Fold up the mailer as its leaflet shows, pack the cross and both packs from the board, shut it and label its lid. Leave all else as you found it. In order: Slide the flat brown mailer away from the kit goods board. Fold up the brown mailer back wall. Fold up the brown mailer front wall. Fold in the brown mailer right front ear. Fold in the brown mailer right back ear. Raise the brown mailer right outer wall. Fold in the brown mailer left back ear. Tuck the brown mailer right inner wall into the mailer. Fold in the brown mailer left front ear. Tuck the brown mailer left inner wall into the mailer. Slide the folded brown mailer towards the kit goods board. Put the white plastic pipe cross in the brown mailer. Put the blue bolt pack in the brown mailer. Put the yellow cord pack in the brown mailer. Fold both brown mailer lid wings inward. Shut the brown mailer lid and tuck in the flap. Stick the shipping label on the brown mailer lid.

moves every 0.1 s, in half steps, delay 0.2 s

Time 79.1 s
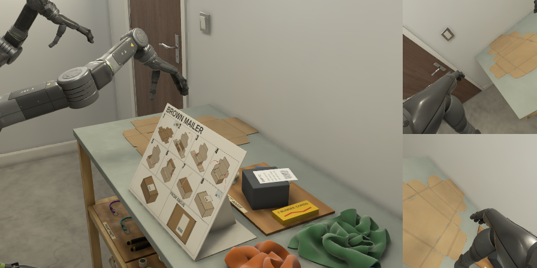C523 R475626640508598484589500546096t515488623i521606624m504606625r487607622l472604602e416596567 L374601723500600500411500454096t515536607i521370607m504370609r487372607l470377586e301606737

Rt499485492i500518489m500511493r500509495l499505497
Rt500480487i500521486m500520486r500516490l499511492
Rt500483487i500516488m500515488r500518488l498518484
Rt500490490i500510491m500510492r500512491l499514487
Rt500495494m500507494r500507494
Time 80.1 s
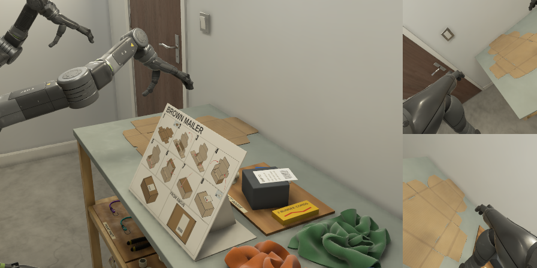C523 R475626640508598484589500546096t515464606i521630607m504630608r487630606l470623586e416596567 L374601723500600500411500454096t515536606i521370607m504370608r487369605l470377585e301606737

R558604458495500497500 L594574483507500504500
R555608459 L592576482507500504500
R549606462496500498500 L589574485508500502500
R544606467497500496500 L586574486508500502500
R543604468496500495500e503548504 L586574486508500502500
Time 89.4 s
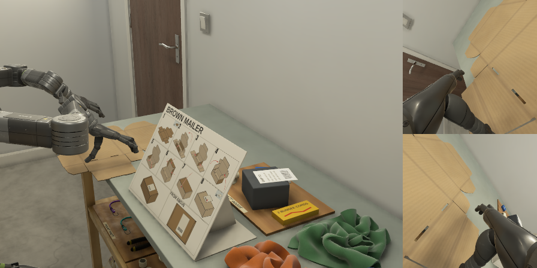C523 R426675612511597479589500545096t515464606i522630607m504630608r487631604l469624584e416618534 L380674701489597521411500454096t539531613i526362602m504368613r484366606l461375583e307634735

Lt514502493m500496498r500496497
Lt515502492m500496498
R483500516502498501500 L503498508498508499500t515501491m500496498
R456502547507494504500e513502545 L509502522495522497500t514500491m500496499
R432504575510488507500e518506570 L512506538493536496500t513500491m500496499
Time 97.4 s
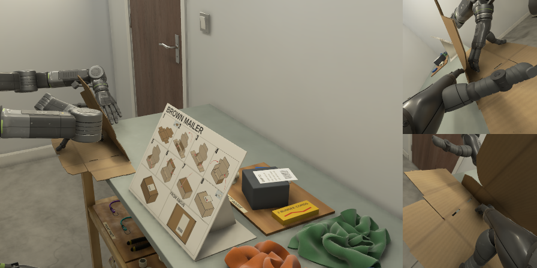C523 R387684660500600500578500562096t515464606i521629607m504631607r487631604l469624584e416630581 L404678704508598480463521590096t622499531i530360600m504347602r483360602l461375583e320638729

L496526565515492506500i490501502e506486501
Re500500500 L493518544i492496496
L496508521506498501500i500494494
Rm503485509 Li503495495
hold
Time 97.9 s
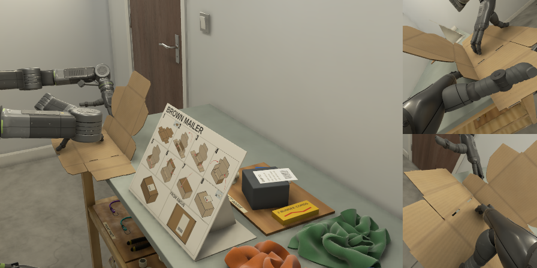C523 R387684660500600500578500562096t515464606i521629607m504631607r487631604l469624584e416630582 L407683719504600491455510589096t622499531i523367607m504347602r483360602l461375583e324636728

L499498497500500500500i504498499
Li505498499
Li506499499
Rm503484509
L502498496i501496495
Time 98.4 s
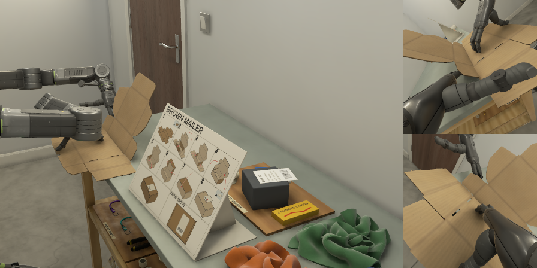C523 R387684660500600500578500562096t515464606i521629607m504631607r487631604l469624584e416629582 L407683721504600492455508589096t622499531i527359601m504347602r483360602l461375583e324635728

Li497495495
Li493495494
Rm502484509 Li491496494
Li493499498
Rm502483509 Li500504505
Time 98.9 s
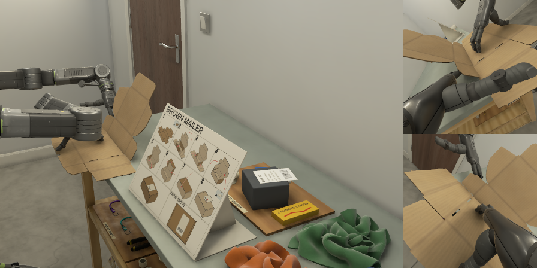C523 R387684660500600500578500562096t515464606i521629607m504631608r487631604l469624584e416629582 L407683720504600492455508589096t622499531i527356597m504347602r483360602l461375583e324635728

Li504505507
Li505505506
R494520495
R494518495t500503504i500497504m501489508r500497503l501496504 L495496506t496507520i498521516m500526519r504529517l509503504
R494506495t500509508i500492508m500488509r500491508l502492509 L476486537502498501500t479514551i496533522m500554524r504535519l511507509
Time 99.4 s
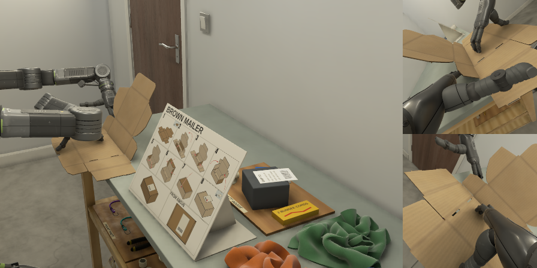C523 R387684660500600500578500562096t515464606i521629607m504631608r487631604l469624584e416629582 L407683720504600492455509589096t622499531i524359601m504347602r483360602l461375583e324635728

R494494495t500511510i500489510m500487511r500488510l502489511 L454476573504496502500t452515572i496529519m500553519r503533515l509509511
R496484495t500510508i500486510m500485511r500488509l501488510 L442468596505494503500t424506568i498521510m500534506r501518505l504509509
R494480495t500507505i500484510m501483510r500487508l501488509 L443470590505494503500t411490545i499515504r500510501l503510508
R494486495t500505503i500484509m501482510r500487507l500490507 L464478553i500512502m500509500r500511501l503511508
Rt500504502i500487507m500484508r500488505l500491506 L484488519i500509500m500512500r500513500l502510507
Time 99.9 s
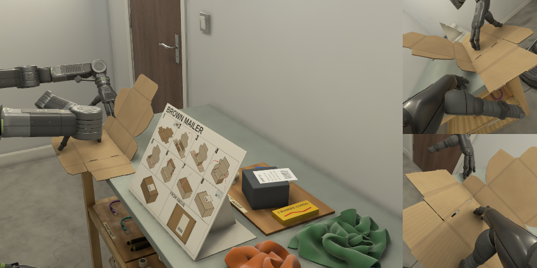C523 R387682660498600498578502563096t515474615i521621615m503628614r487619614l472613596e416628582 L401680732503600494453507588096t579515603i521392623m504401625r487396621l469384593e319633731

Rt500504502i500487504m500486506r500489503l500492505 L498496499t491499500i500510500m500512500r500512500l501509506
Rt500505503i500488502m500484504r500491501l501493504 Lt498502500i500512500m500511500r500512500l501508505
Rt500508504i500491501m500483503r500488500l501493503 Lt500513497i500513500m500505500r500505500
Rt500510504i500489500r500488500l500491503 Lt500498500i500501500m499500500r500505500l500506503
Rt500512503i500486500r500487500l500491503 Lt500482501i500503500m500501499r500503500l500508504
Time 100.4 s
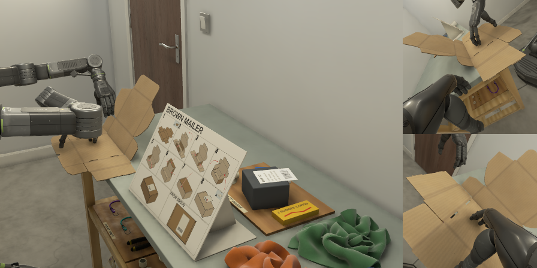C523 R386679660497600497577504563096t515482620i521601625m504613623r487601621l472598606e416627582 L396678739503600496452505587075t515504624i521411625m504417625r487414622l472399604e317632732

Rt500511502i500486501r500487500l500490502 Lt500502500i500503500m500502500r500503500l500501500
R496504494t500509501i500487501r500495500 L499494497t500504500l500503501
R496494494t500511500i500493500r500495500e491520495 L499482497t500504499l500505501e505498491
R495478493496500503500t500512500i500495500m500488501r500497500l500498500e483526489 L499464497501500498500t500491500l500506501e509492482
R497456496t500511500i500496500m500487501e475520487 L500448496t500487500l500504500e514480473
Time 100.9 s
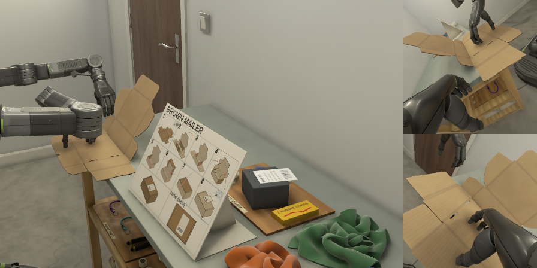C523 R386679660497600498578504563084t515497624i521588625m504604624r487583621l473584610e416627581 L396678739502600496452505587070t515505624i521419625m504420625r487419622l473407608e317632732

R497440496500500500500t500510500m500488500e474504489 L498438495t500487500l499500499e519470472
R499438497t500504500m500488500e475496492 L497438496t500494500i500502500l499499499e521464473
R499446497t500504500m500490500e477490493 L499446497t501484499i500509499m500504499l499501498e519460476
R500454500m500495500e479486493 L499454497t501473497i500515498m500508499e516458477
R500456500t500501500i500499500m500501500e479484493 L499456497t500497500i500498500m500499500l499495498e515454479
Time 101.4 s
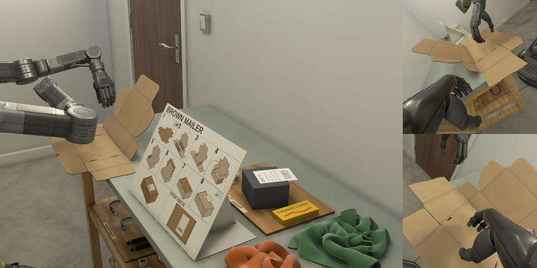C523 R386670659496600496577505563057t515512625i521580626m504588625r488580621l473582610e411629579 L396667739504600496452505587057t515492624i521420625m504421625r487420622l473418611e320627727

R499454497t501506500i500497500m500500499e479482493 L499454497l499499499e515452479
R499454497t500501500i500501500m500498500e478484495 L499456497e515452479
R499456497i500501500e478486495 L499456497e517452480
R499456497e474492498 L499456497e518450478
R499464497500500500500e471498496 L499464497e518452478
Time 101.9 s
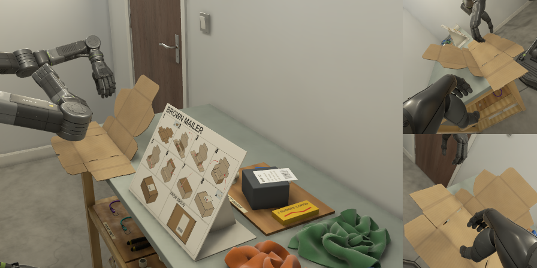C523 R386658659496600496577506563048t515517625i521578626m504581625r488580621l473582610e406625577 L396655739503600496452505587048t515484624i521422625m504421625r487420622l472418609e323616722

R499478497t500499500e470512498 L500478496e517466480
Re478520500 L498492495499500502500e514486487
hold
hold
R499494497500500500500
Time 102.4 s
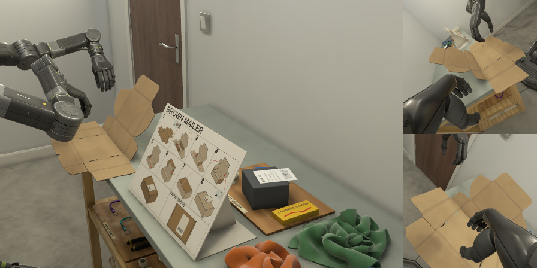C523 R386651659496600496577506563050t515515625i521579626m504579625r488580621l473582610e400626577 L396649739503600495452505587050t515486624i521421625m504421625r487420622l472418609e326608718

R499496497
R498498495503500499500 L497496492
R493506478509498491500 L501502462
R485514459516496481500 L501506428502498501500
R480520443523494473500 L501508397
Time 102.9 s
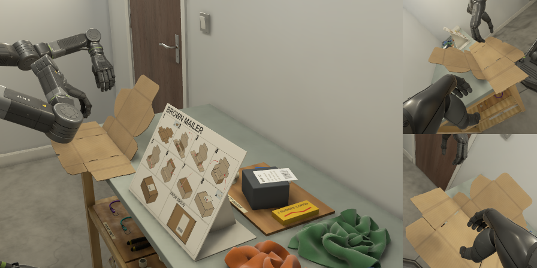C523 R386651659496600496577506563050t515515625i521579626m504579625r488580621l473582610e400627577 L396649739502600495452505587050t515486624i521421625m504421625r487420622l472418609e326608718

R477524436526494471500 L500508386
R476528434527494469500 L502508377500498500500
R474530433527494469500 L503512376502498501500
R474536437527494469500 L502512377
R471548442529494470500e472526411 L502512377
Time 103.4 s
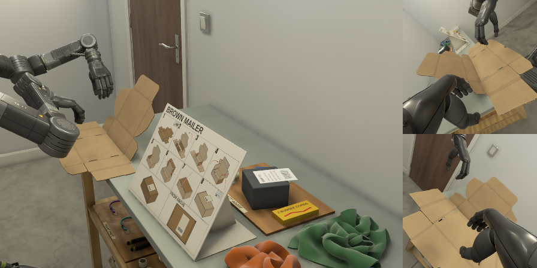C523 R383656650513599512574483565050t515514625i521579626m504579625r488580621l473582610e399633560 L397651720502600497451504587050t515486624i521421625m504421625r487420622l472418609e319624716

R469562450526492471500e466528417 L502510377500498500500
R466578458525492473500e460530425 L502510377
R472570467520492479500e463528445 L503518385502498501500
R482540482e479516471 L503528398
R494510495505498496500e493504492 L502548418
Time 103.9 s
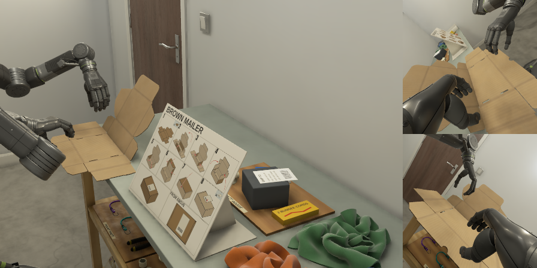C523 R377668636536586536561449561050t515514625i521579626m504579625r488580621l473582610e392640540 L398654688501600498449502586050t515486624i521421625m504421625r487420622l472418609e317635709

L501570446
L499588470
L498596490
L499586497
L499570502
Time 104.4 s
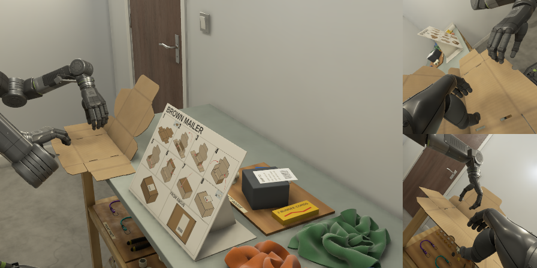C523 R374674634539582541557443559050t515514624i521579626m504579625r488580621l473582610e389642537 L399665672501600499449501586050t515486624i521421625m504421625r487420622l472418609e316643701

L498546499
hold
hold
L498524504t500498501
R503500504
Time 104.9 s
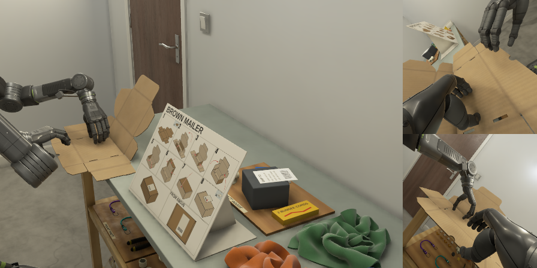C523 R374673634540582541557443559050t515514624i521579626m504579625r488580621l473582610e389642537 L399679670501600500449501586051t515487624i521421625m504421625r487420622l472418609e314646699

hold
L496524503
Lt499497501i500500501
R505500503
R506500505
Li501499500
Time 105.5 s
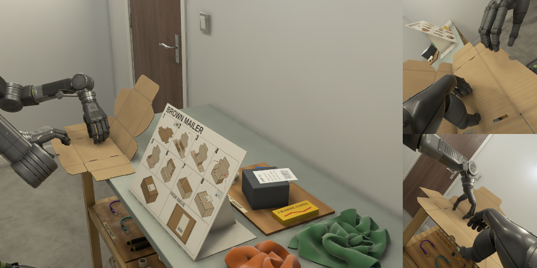C523 R374673634539582541557443559050t515514624i521579626m504579625r488580621l473582610e389642537 L399679670501600500449500586051t515487624i521421625m504421625r487420622l472418609e315646699

Lt499496500
hold
hold
R504526502
R506550505 Lt498496500
R518554509500500500500
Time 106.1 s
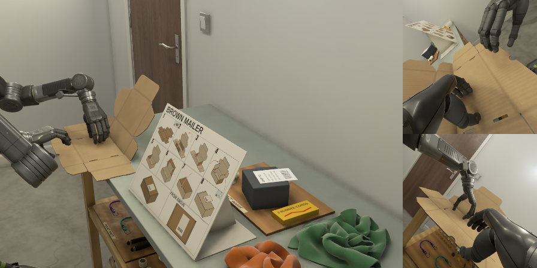C523 R375674634540582541557443559050t515514624i521579626m504579625r488580621l473582610e389642537 L399679670501600500449500586051t516486625i521421625m504421625r487420622l472418609e315646699

R530530516e507496508
R534492517
R528462515
R523440512 Lt498495500
R528434512e524472506
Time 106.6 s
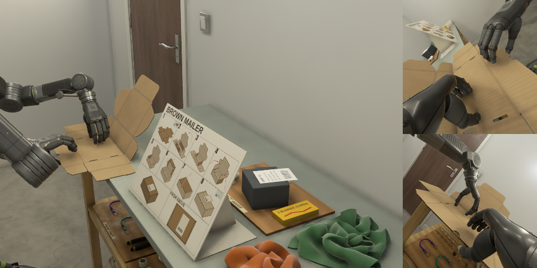C523 R379681637540582542557442559050t515514624i521579626m504579625r488580621l473582610e390642537 L399679670501600500448500586051t515486625i521421625m504421625r487420622l472418609e315646699

R538436517t499505500e529468510 Li499500500
R548442525t499507500e530464511
R559454530t499509500e529466510
R564464533t500511500e526466511
R570480534t500512499e522472509 Li501501500
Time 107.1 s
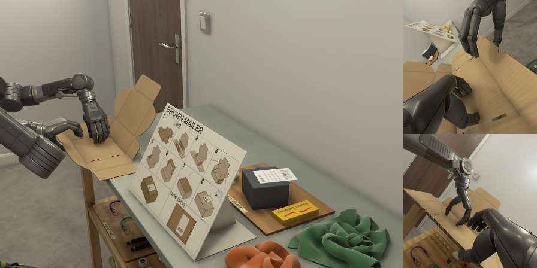C523 R385668639539582541557443559056t515508625i521579626m504579625r488580621l473582610e395636539 L399679670501600500448500586050t514486624i520420625m504421625r487420622l472418609e315646699

R570494534t500513499e518476509 L496524503497500501500
R567512532t501513499e511486510
R559522530e506492510 Lt500496500
R539518520 Li501501500
Rt500509499 Lt501497500
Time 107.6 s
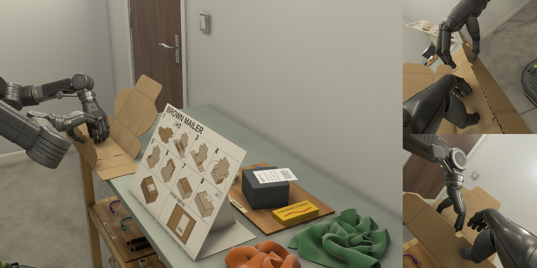C523 R400665647539582541557443559050t515514624i521579626m504579625r488580621l473582610e400630541 L399679670501600500448500586050t514485624i521420625m504421625r487420622l472418609e315646699

hold
R505502503t499505500
Rt499503500
Rt499502500 Li501502500
Rt499501500 Li501502501
Rt499500500 Lt501497501
